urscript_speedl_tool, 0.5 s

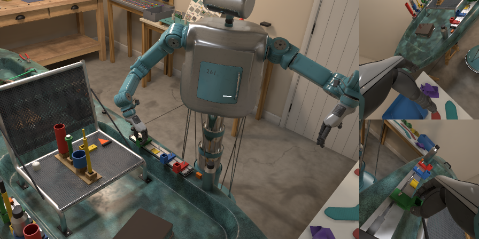R -129 1028 1338, 2 100 1, 70 -1 -72, 24, tips 15 25 125, 24 64 126, 6 65 125. L 613 712 1022, 25 95 18, 76 -31 57, 96, tips 15 12 123, 21 -106 124, 4 -106 125. Base. Camera 1066, 4 55 83, 100 -6 0

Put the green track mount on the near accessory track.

speedl(in_tool([0.000, 0.000, 0.001, 0.00, 0.00, 0.00]), a=5) # right
rq_move(142) # right
set_thumb([-0.001, -0.018, 0.000]) # right
set_index([0.000, 0.026, -0.001]) # right
set_middle([0.000, 0.022, 0.000]) # right
speedl(in_tool([0.000, 0.000, 0.000, 0.00, 0.00, 0.00]), a=5) # left
rq_move(0) # left
set_thumb([0.000, 0.000, 0.000]) # left
set_index([0.000, 0.000, 0.000]) # left
set_middle([0.000, 0.000, 0.000]) # left
set_base([0.000, 0.000, 0.000])
